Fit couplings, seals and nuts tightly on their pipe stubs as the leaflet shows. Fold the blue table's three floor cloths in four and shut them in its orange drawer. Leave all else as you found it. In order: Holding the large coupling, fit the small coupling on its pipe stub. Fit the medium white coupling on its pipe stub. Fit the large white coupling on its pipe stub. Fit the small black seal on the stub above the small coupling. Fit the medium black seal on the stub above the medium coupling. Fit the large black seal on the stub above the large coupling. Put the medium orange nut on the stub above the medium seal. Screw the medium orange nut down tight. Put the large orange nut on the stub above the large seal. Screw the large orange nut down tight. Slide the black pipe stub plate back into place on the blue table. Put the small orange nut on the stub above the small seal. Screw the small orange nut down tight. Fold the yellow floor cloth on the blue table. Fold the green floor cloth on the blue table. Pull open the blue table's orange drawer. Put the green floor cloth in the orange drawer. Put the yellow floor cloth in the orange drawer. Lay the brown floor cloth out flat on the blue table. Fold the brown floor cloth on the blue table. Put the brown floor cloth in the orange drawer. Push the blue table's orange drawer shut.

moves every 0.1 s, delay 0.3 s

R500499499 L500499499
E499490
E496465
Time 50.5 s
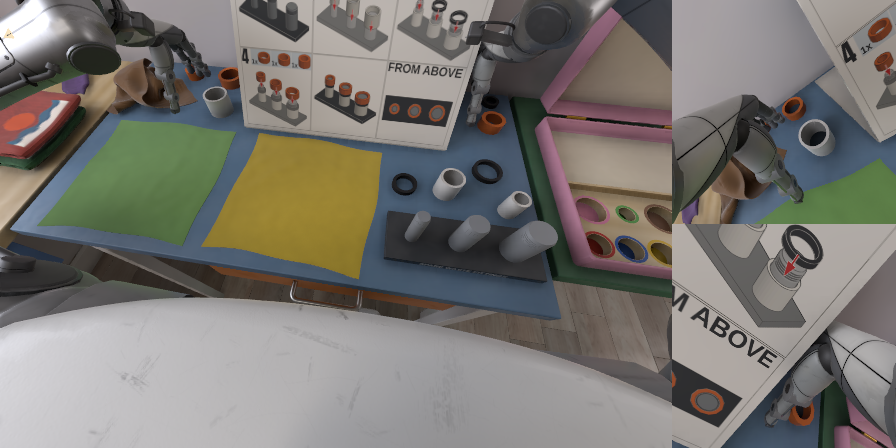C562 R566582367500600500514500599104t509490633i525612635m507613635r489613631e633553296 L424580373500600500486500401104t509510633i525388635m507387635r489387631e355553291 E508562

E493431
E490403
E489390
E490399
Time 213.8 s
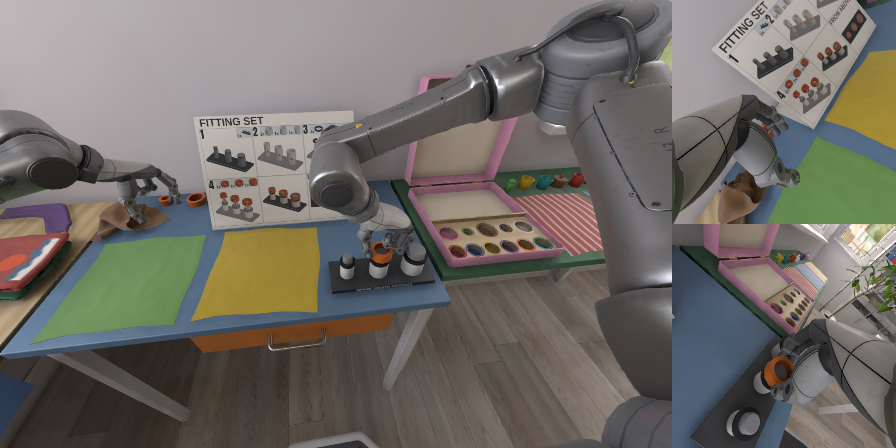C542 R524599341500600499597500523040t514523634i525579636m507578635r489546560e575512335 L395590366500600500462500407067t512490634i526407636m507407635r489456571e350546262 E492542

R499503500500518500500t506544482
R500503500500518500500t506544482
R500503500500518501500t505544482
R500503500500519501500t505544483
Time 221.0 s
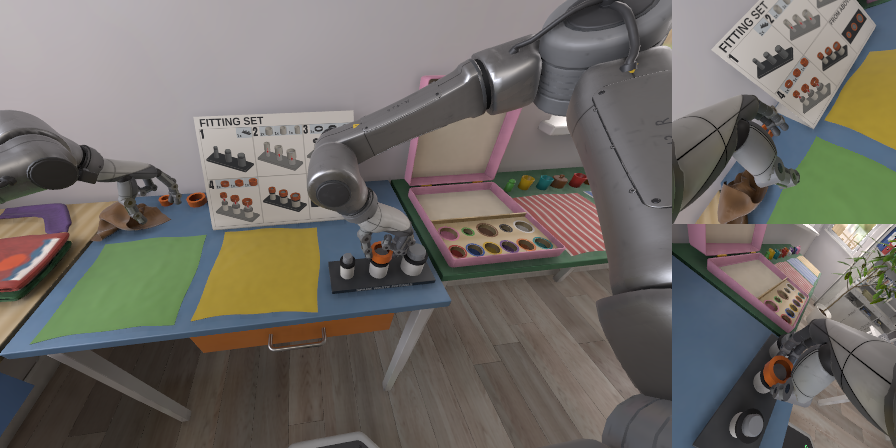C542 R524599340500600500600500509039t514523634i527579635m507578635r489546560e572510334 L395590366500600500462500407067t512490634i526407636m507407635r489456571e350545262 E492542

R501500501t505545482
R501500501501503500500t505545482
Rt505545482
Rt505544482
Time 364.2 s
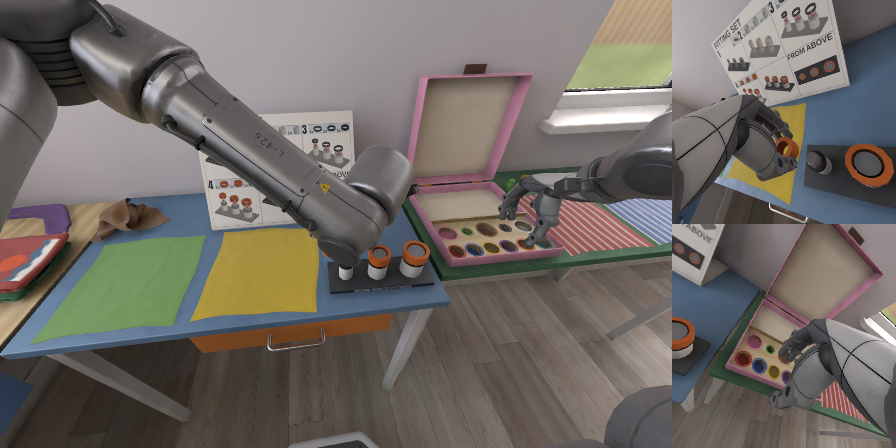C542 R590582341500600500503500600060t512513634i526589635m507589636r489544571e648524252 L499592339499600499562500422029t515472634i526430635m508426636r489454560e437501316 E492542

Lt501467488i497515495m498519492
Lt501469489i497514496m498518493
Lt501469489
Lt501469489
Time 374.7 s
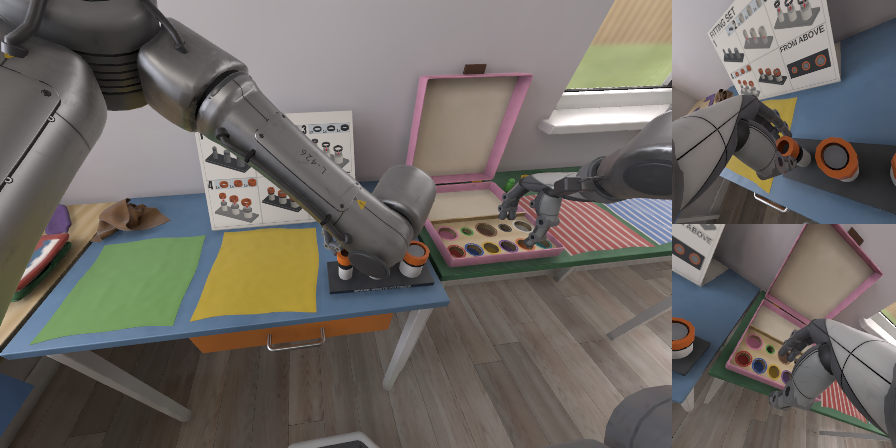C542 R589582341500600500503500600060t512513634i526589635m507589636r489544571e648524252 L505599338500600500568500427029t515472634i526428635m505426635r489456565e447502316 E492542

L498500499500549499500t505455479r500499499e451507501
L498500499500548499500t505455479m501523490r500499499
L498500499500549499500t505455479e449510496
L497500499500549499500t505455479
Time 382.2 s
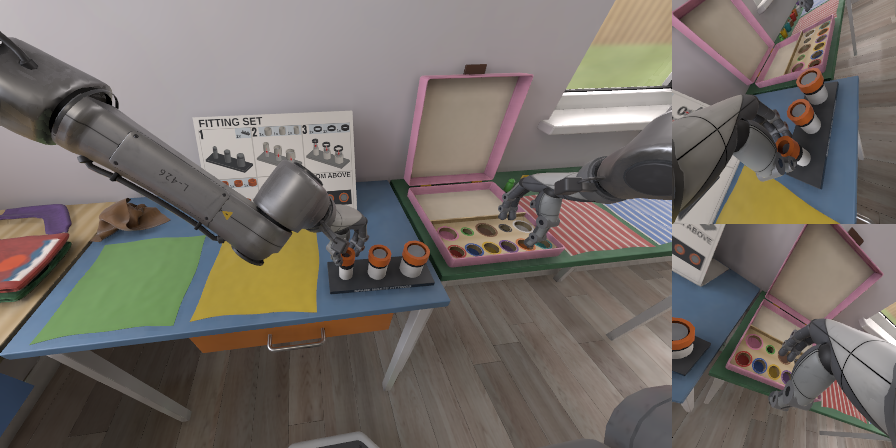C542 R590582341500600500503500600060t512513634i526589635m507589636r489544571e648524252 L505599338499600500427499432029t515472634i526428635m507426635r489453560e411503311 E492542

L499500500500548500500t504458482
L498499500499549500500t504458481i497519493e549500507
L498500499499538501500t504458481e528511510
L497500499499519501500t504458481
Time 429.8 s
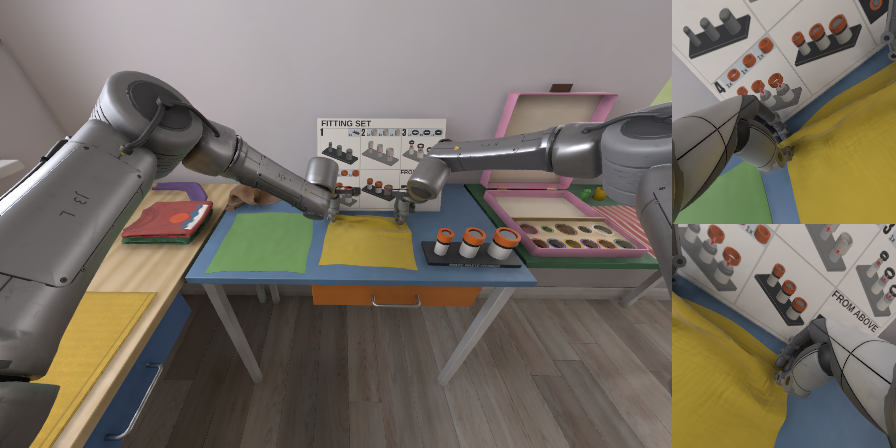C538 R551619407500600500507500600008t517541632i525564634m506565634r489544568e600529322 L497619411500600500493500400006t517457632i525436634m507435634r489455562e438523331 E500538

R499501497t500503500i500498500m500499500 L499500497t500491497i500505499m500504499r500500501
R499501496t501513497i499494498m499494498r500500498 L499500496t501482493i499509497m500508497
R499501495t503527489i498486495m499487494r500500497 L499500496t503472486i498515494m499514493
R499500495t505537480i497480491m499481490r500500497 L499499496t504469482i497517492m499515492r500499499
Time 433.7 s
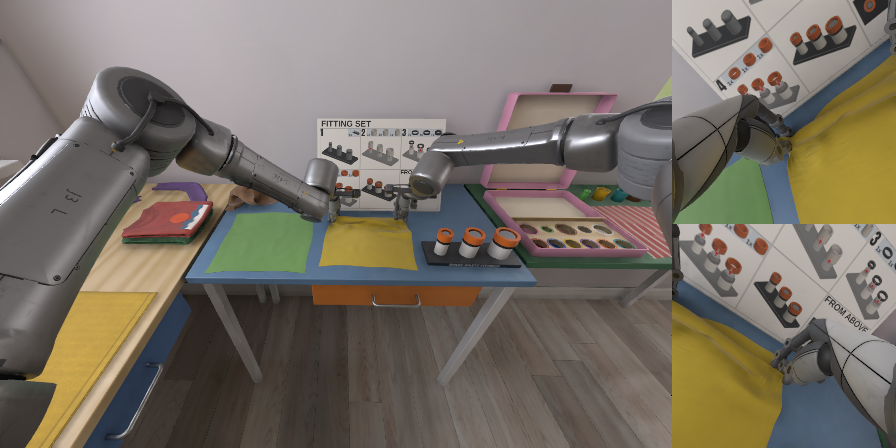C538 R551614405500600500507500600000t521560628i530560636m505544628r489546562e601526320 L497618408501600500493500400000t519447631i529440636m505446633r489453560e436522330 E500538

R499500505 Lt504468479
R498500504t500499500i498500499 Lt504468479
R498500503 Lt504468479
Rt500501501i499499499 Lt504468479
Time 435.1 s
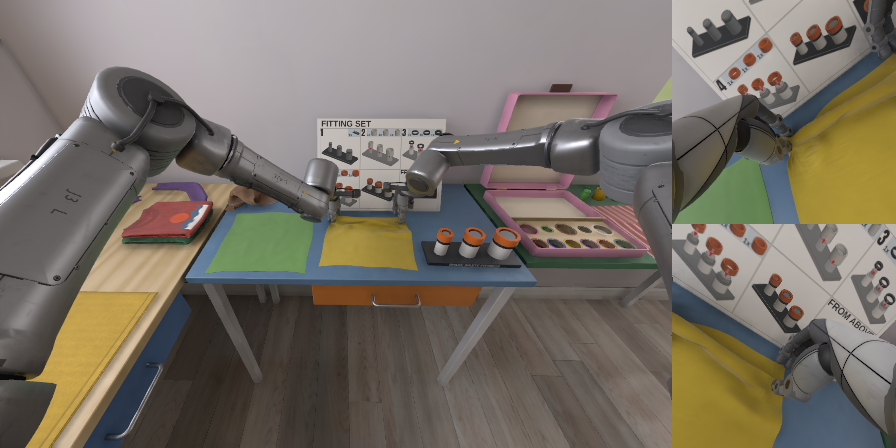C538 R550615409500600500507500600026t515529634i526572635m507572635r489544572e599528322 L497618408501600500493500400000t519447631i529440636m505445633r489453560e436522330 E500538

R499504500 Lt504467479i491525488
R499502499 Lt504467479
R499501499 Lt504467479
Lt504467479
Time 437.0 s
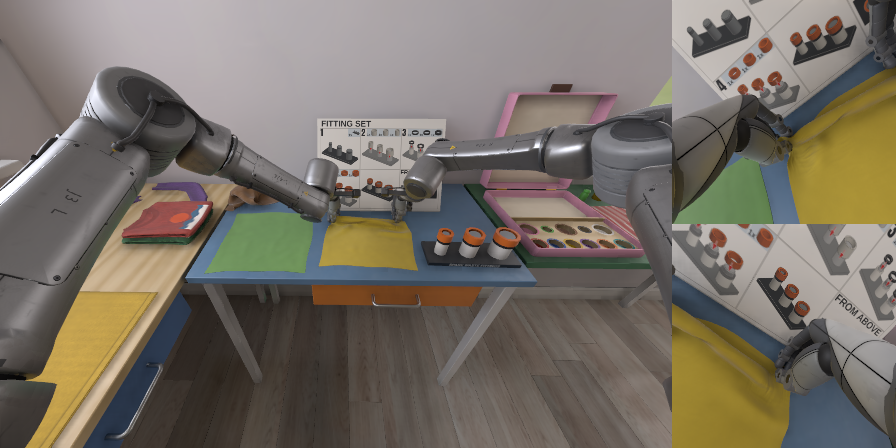C538 R549619409500600500507500600000t518547631i525561633m507561633r489544563e598530323 L497618408501600500493500400000t519448631i529440636m505446633r489453560e436522330 E500538

Rt499496501r500500502 Lt504467479
Rt499497501i501501501m500500501r500499503 Lt504467479
Rt499497501m500501501r500499504 Lt504467479
R500501499 Lt504467479
R500502499r500499503 Lt504467479
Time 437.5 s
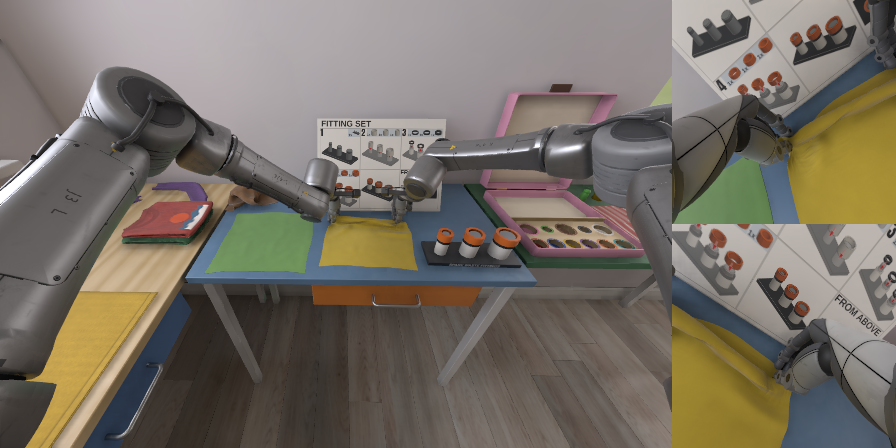C538 R549619409500600500507500600001t517543633i525561634m507561634r489546562e598530323 L497618408501600500493500400000t519448631i529440636m505446633r489453560e436522330 E500538

R500503502r500499503 Lt504467479
R500503505 Lt504467479
R500503507 Lt504467479
R500503508r500500501 Lt504466479
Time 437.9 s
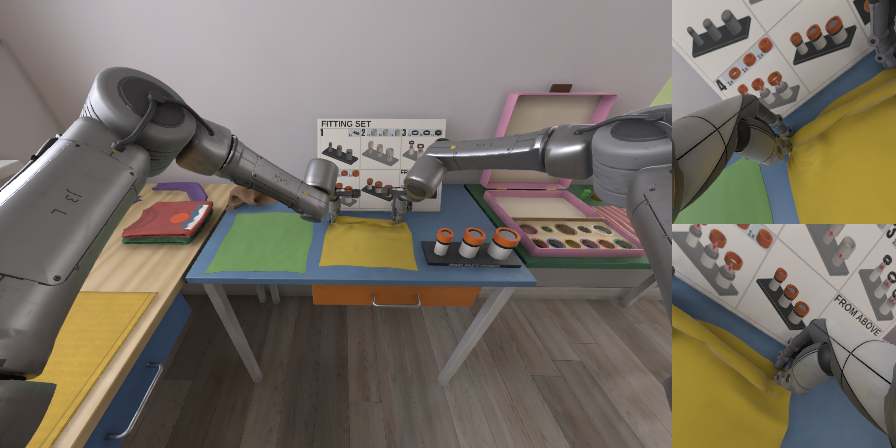C538 R549618409500600501507499600003t517542634i525560635m507562635r489544566e598530323 L497618409501600500493500400000t519448631i529440636m505446633r489453560e436522331 E500538

R501503508 Lt504466479
R501503508t500499500r500500501 Lt504466478
R501503508 Lt504466478
R500503507 Lt504466478
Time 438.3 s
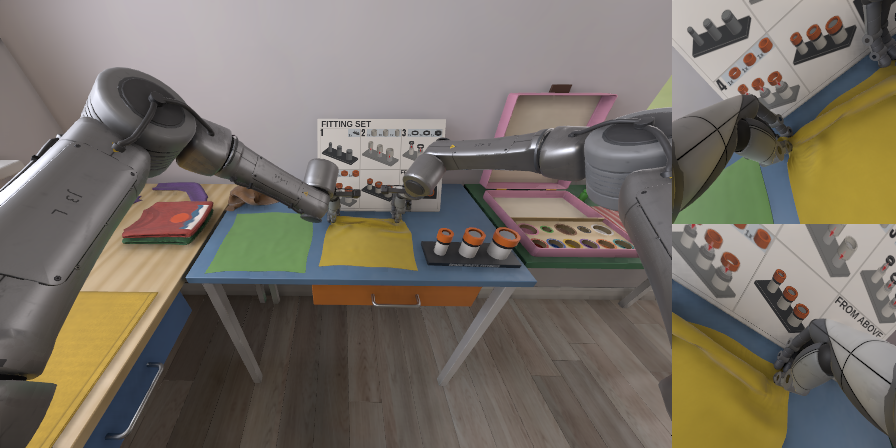C538 R549619412500600500507500600004t517541634i525560635m506562635r489544569e597532324 L497618409500600500493500400000t519448631i529440636m505446633r489453560e437523331 E500538

R500503504 Lt504466478
Lt504466478
Lt504466478
Lt504466478
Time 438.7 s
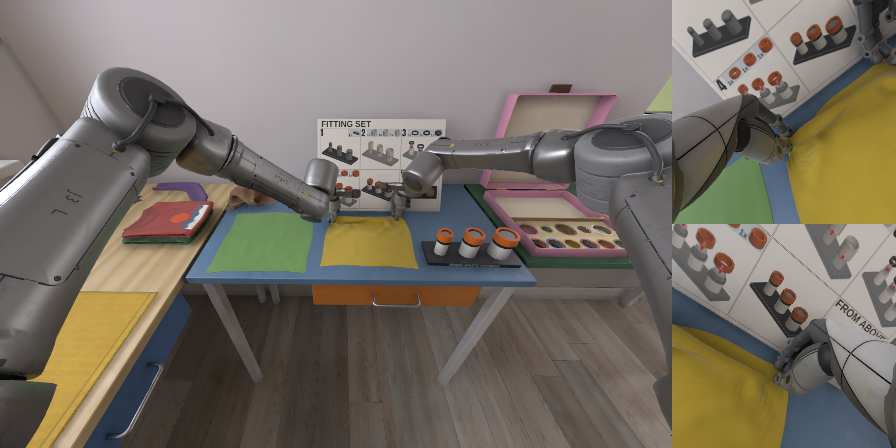C538 R550619416500600500507500600004t517540634i525560635m506562635r489544569e595534325 L497618409501600500493500400000t519448631i529440636m505446633r489453560e437523331 E500538

R500502500 Lt504466478
R500498500 Lt504466478
R500493500 Lt504466478
R500488499 Lt504466478
R499487498 Lt504466478
R498492496t499496500i500504500m500503500r500500501 Lt504466478
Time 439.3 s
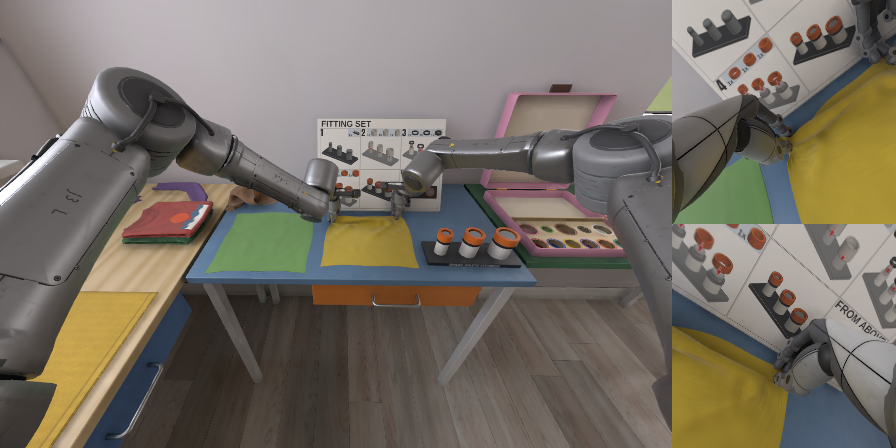C538 R550618416500600500507500600005t517540634i525561635m507562635r489544569e595534325 L497618409501600500493500400000t519448631i529440636m505446633r489453560e437523331 E500538

R498496494t498490501i500510501m500509501 Lt504466478
R499498493t498487500i500513500m500512500r500500502 Lt504466478
R498499493m500510500 Lt504466478
R497500493t499495500 Lt504466478
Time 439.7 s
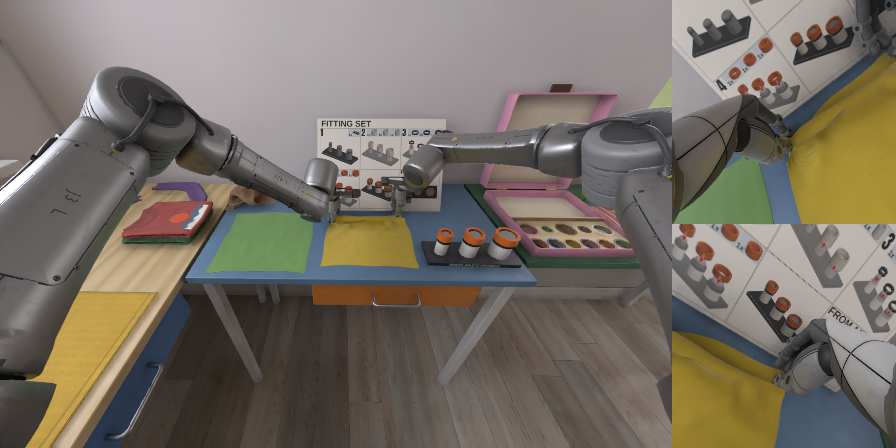C538 R549615415500600500507500600010t516538634i526564635m507564635r489544570e596531324 L497618408501600500493500400000t519448631i529440636m505446633r489453560e436522330 E500538

R498499493 Lt504466478
R498499495 Lt504466478
Lt504466478
Lt504466478
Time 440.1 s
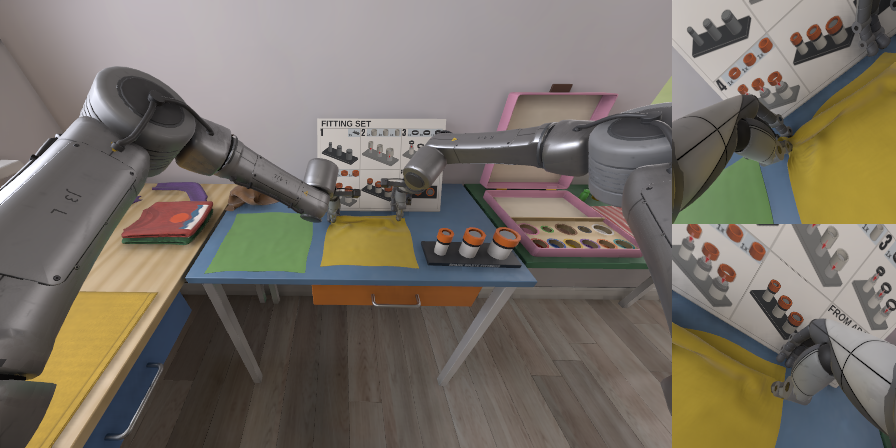C538 R549614412500600501507499600033t515526634i526575635m507576635r489544572e597530323 L497618408501600500493500400000t519448631i529440636m505446633r489453560e436522330 E500538

Lt504466478
Lt504466478
Lt504466478
R500500498 Lt504466478
R500503498 Lt504466478
R499506497 Lt504466478
R499507497 Lt504466478
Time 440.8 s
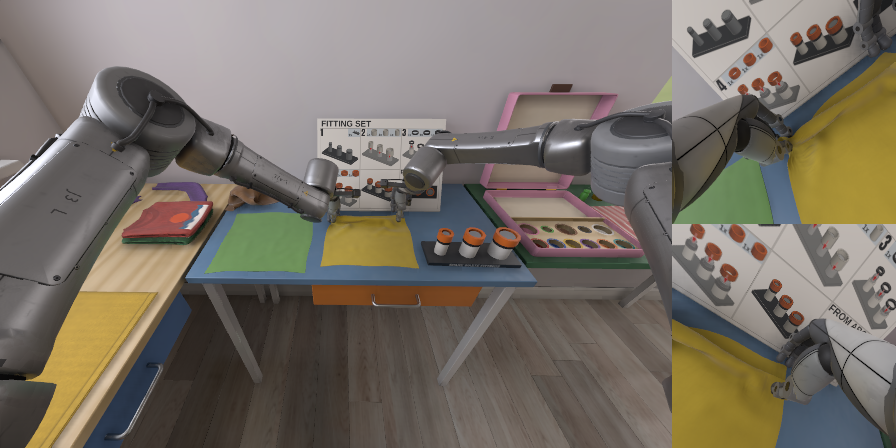C538 R549614412500600500507500600034t514526634i526575635m507576635r489544572e597529323 L497618408501600500493500400000t519448631i529440636m505446633r489453560e436522330 E500538

R499507497 Lt504466478
R499506497 Lt504466478
R499504498 Lt504466478
R499502499 Lt504466478
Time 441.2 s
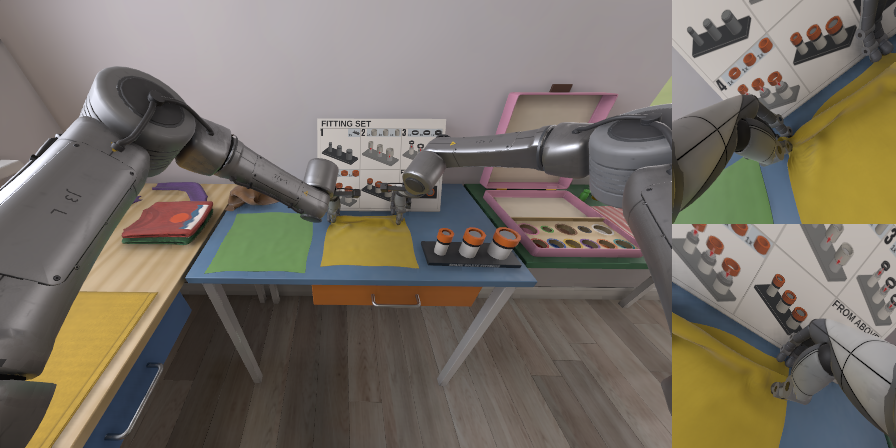C538 R549617411500600500507500600034t514526634i526575635m507576635r489544572e597530323 L497618408501600500493500400000t519448631i529440636m505446633r489453560e436522330 E500538

Lt504466478
Lt504466478
Lt504466478
Rt500502500i500499500m500499500 Lt504466478
Rt500503499 Lt504466478
Rt501507499i500498500m500498500r500500497 Lt504466478
Lt504466478
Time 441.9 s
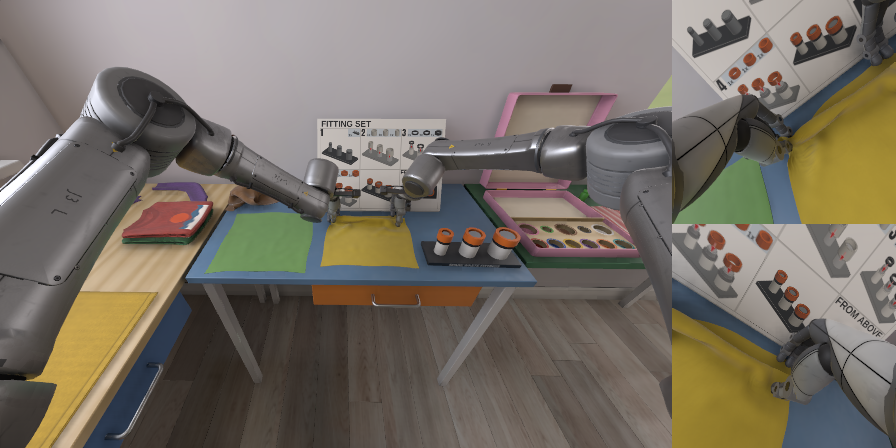C538 R549618411500600500507500600033t514526634i526575635m507576635r489544572e597531324 L497618409501600500493500400000t519448631i529440636m505446633r489453560e436523331 E500538

Ri500498500r500500497 Lt504466478
Rt500503500i500498500m500498500r500500497 Lt504466478
Rt500501500r500500497 Lt504466478
Rt500501500i500498500r500501497 Lt504466478
Rt500502500i500497500m500498500 Lt504466478
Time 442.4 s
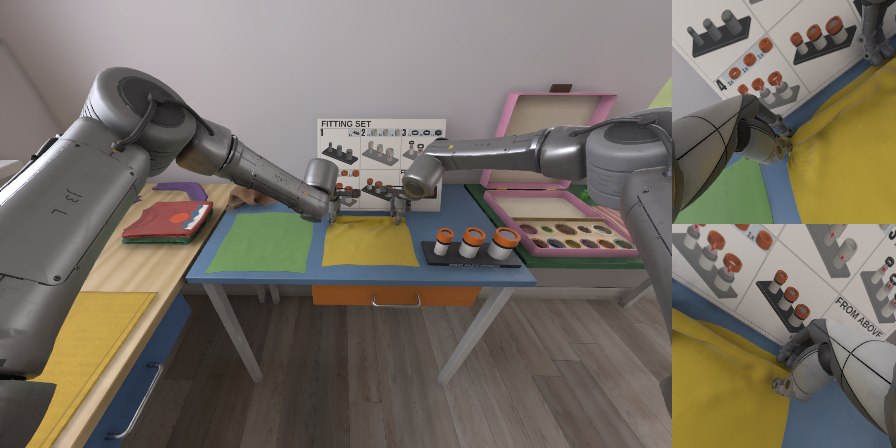C538 R549618411500600501507499600025t516532633i526574635m507574635r489544569e597531324 L497618409501600500493500400000t519448631i529440636m505446633r489453560e436522331 E500538

Lt504466478
Rt500503500m500498500r500501499 Lt504466478
Ri500498500m500498500 Lt504466478
Rt500503500i500498500 Lt504466478
Rt500502499i500497499m500498499 Lt504466478
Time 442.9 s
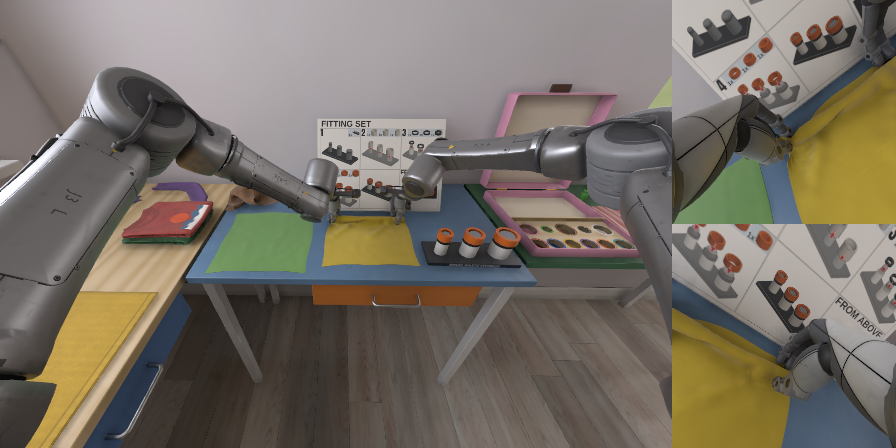C538 R548618411500600501507499600020t516535634i526571635m506571635r489545565e597531324 L497618409501600500493500400000t519448631i529440636m505446633r489453560e436522331 E500538

Rt500502499 Lt504466478
Rt500502500i500498500m500498500 Lt504466478
Lt504466478
Lt504466478
Rt500502500i500498500m500499500 Lt504466478
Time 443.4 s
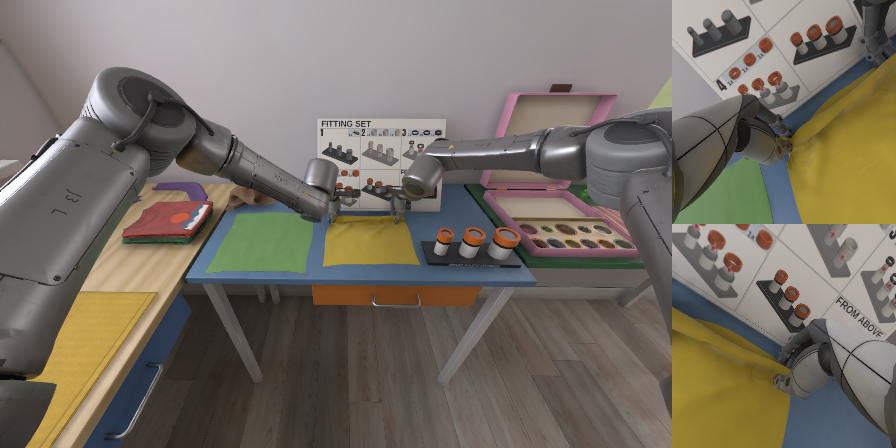C538 R549619411500600501507499600013t517538633i526567635m506568634r489545564e597531324 L497618409501600500493500400000t519448631i529440636m505446633r489453560e436522331 E500538

Rt500502499m500498500 Lt504466478
Rt500502499 Lt504466478
Ri500498500 Lt504466478
Lt504466478
Rt499500500 Lt504466478
Lt504466478
Rt499501500m500499500 Lt504466478
Lt504466478
Lt504466478
Lt504466478
Rt500502500i499498500m500499500 Lt504466478
Rt500506498i499497499m500497499r500500498 Lt504466478
Rt500506498i499496499m500497499 Lt504466478
Rt500505498m500497499r500501497 Lt504466478
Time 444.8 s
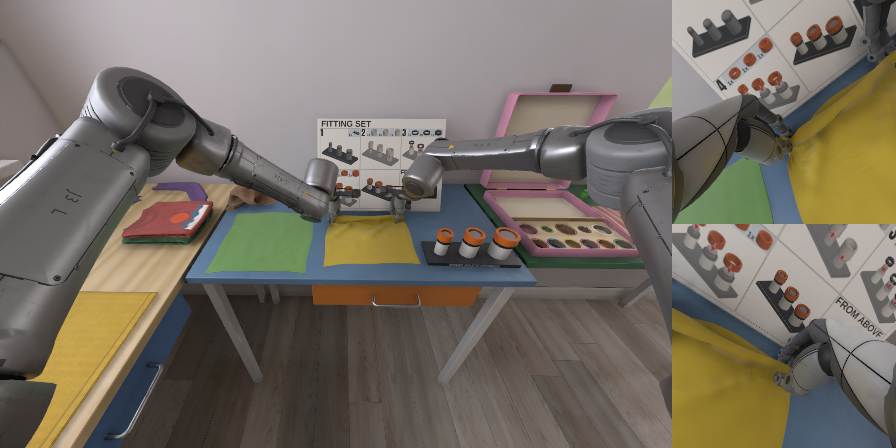C538 R549618411500600501507499600007t517542633i526564635m506564634r489545564e597531324 L497618409501600500493500400000t519448631i529440636m505446633r489453560e436522331 E500538

Rt500504499 Lt504466478
Rt499503499 Lt504466478
Rt500504499i500497499 Lt504466478
Rt500504499 Lt504466478
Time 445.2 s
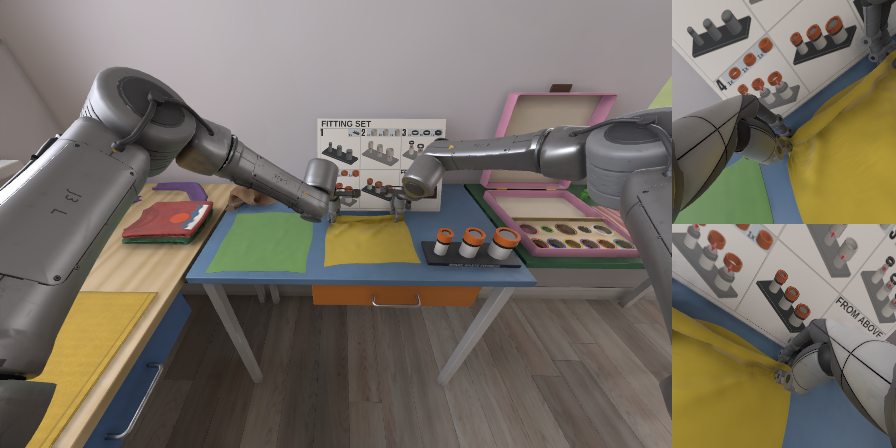C538 R548619411500600501507499600000t518545632i525562634m506561633r489546561e597531324 L497618409501600500493500400000t519448631i529440636m505446633r489453560e436522330 E500538

Rt500504499m500499500 Lt504466478
Rt500504499 Lt504466478
Rt500504499i499496499 Lt504466478
R499500499t500504498m500498499 L499501499t504466478
R499497499t500504498 L499498499t504466478
R500494499t500504499e497498501 L499495499t504466478
R500490499t500504499m500499500 L499492499t504466478
R499488498t500504499 L499489497t504466478
R498481495500499500500t500504499 L499482496500499500500t504466478e503489497
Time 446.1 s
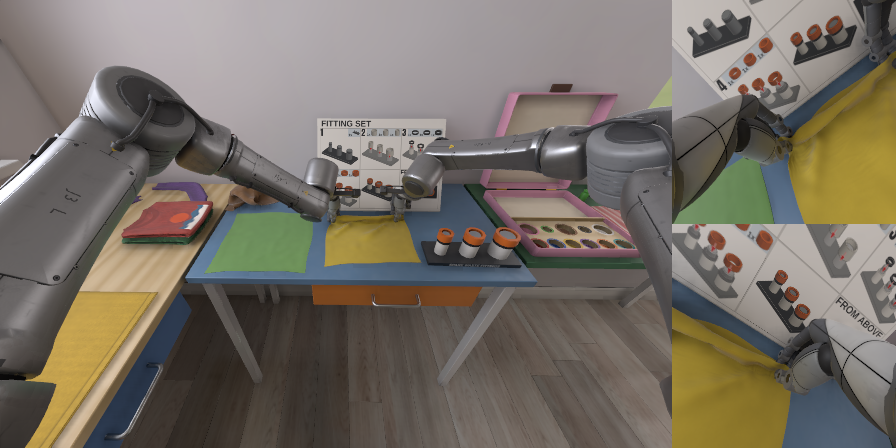C538 R548618411500600500507500600000t518546632i525561634m507560633r489546560e597531323 L497618408500600500493500400000t519448631i529440636m505446633r489453560e436522330 E500538

R497475493500498500500t500504498 L498475495500498500500t504466478e503483495
R497470492500498500500t500504498 L497470494500498500500t504466478e500480493
R497470492500498500500t500504499i500496499 L496470493500498500500t504466478e499482493
R497469492500497500500t500504499 L496470494500498500500t504466478e499482493
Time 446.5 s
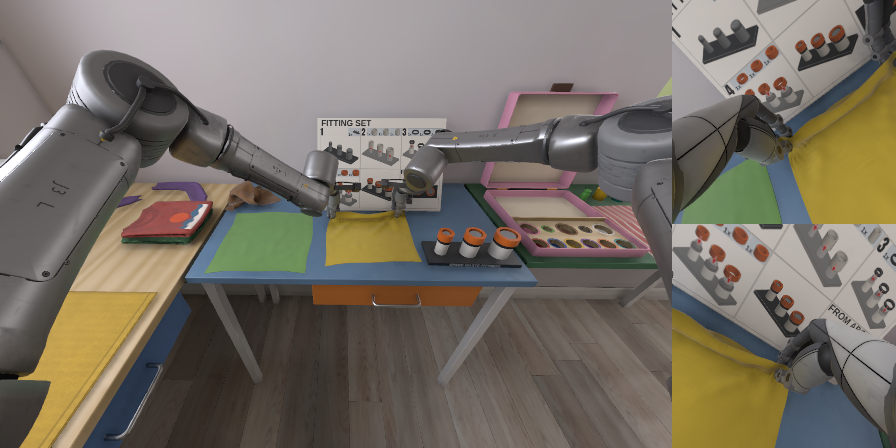C538 R548612410500600500506500600000t518546632i525561635m507560634r489546560e598527322 L497612408500600500494500400000t519448631i529440636m505446633r489453560e436518329 E500538

R497470491t500505499 L497470494500498500500t504466478
R496470492499498500500t500505499 L497469494500497500500t504466478
R496471492499498500500t500505499m500498500 L497471493t504466478
R497472492t500505498i499496499m500497499 L497472493t504466478
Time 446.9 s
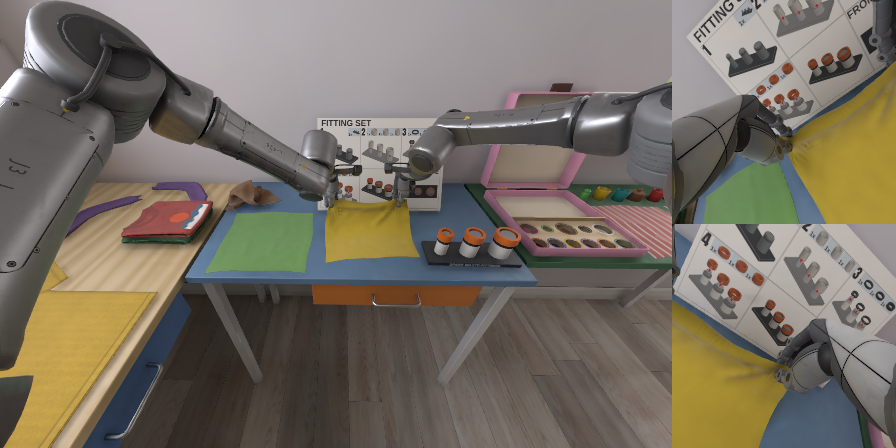C538 R547600407500600501502499600000t518546632i525561635m507560634r489546560e601521319 L495600406500600500497500400000t519448631i529440636m505446633r489453560e435509325 E500538

R498474492t500505498i499495499 L497473494t504466478e500486492
R498474492t500505498 L498475493t504466478
R498475492t500506498 L498475493t504466478
R498474493t500506498 L498474493t504466478
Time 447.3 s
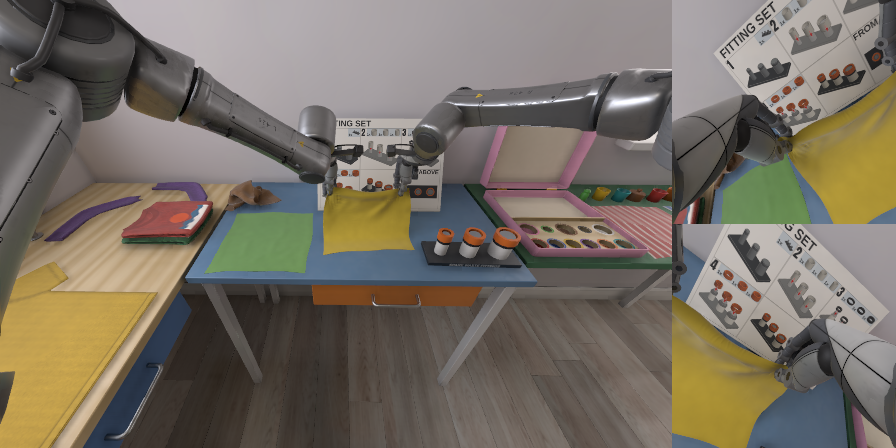C538 R546588404500600500501500600000t518547632i525561635m507560634r489546560e603515316 L494588403501600500499500400000t519448631i529440636m505446633r489453560e433502322 E500538

R499475493t500506498 L498475493t504466478
R498474492t500506498m500497499e499488495 L499475493t504466478
R498474492t500506498 L499475493t504466478
R498474492t500506498i499495498 L498474493t504466478
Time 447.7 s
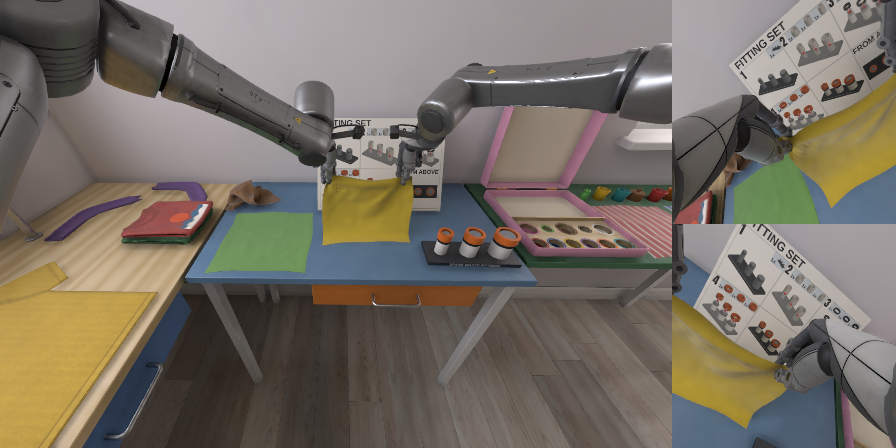C538 R546578401500600500501500600000t518546633i525561635m507560634r489546560e604510313 L494578401500600500499500400000t519448631i529440636m505446633r489453560e431495318 E500538

R499477493t500506498 L498476493t504466478e502490493
R499484495t500507498 L499485496t504466478
Rt500507498 L499493498t504466478
Rt500506498 Lt504466478
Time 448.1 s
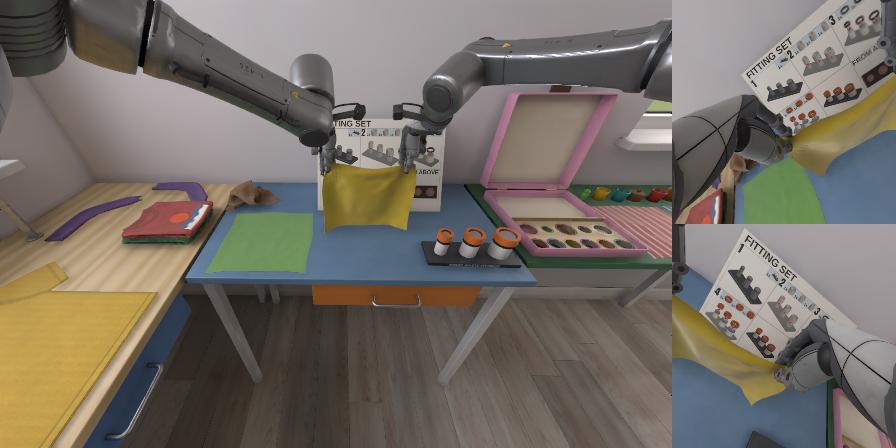C538 R545568398500600500501500600000t518546633i525561635m507559634r489546560e605505310 L494568398500600500499500400000t519448631i529440636m505446633r489453560e430490314 E500538

Rt500506498 Lt504466478
Rt500507498 Lt504466478
Rt500507498 Lt504466478
R499499498t500507497 L499499498t504466478
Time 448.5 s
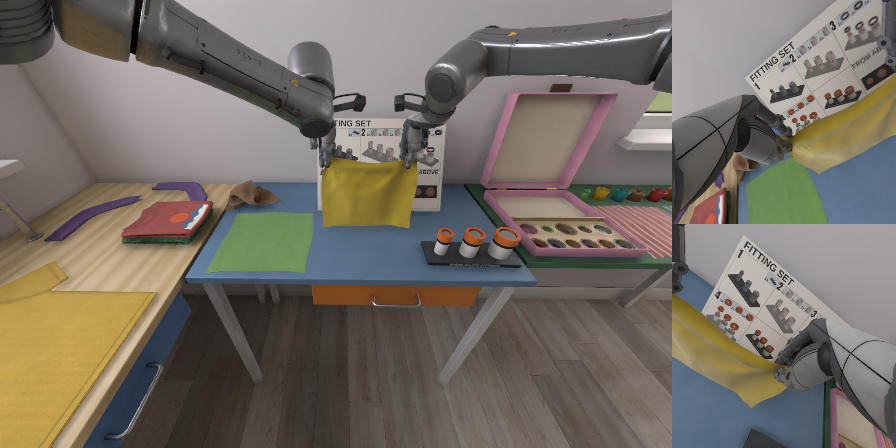C538 R545565398500600500500500600000t518547633i525561635m507559634r489546560e605504308 L493565398500600500499500400000t519448631i529440636m505446633r489453560e430488312 E500538

R498499498t500507497i499494498m499496498 L499499498t504466478
Rt500507497 Lt504466478
Rt500507498 Lt504466478
Rt500507498 Lt504466478
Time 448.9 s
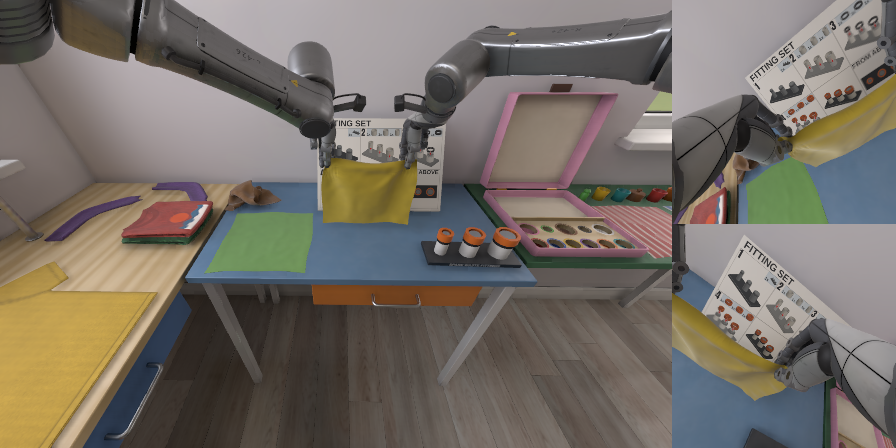C538 R545565398500600500500500600000t518547633i525561635m507560634r489546560e605504309 L493565398500600500499500400000t519448631i529440636m505446633r489453560e430488312 E500538

Rt500507498 Lt504466478
Rt500507497 Lt504466478
Rt500507497 Lt504466478
Rt500507497 Lt504466478
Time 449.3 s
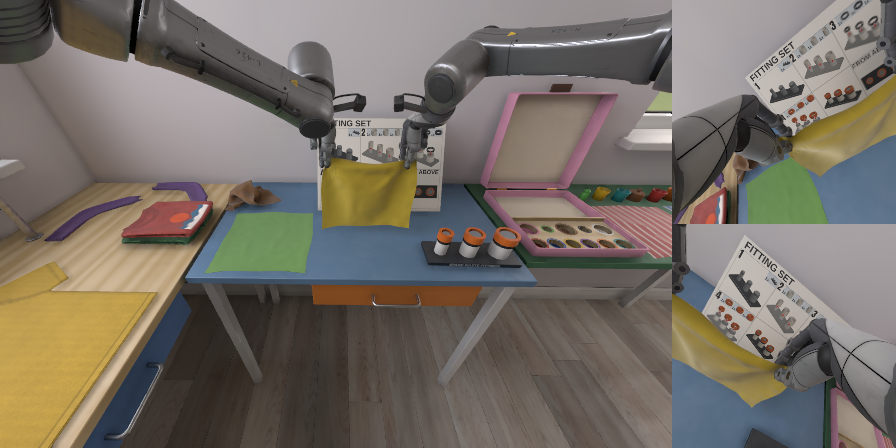C538 R545565397500600500500500600000t518547633i526561635m506559634r489546560e605504309 L493565398500600500499500400000t519448631i529440636m505446633r489453560e430487312 E500538

Rt500507498 Lt504466478
Rt500507498 Lt504466478
Rt500507498 Lt504466478
Rt500507497 Lt504466478
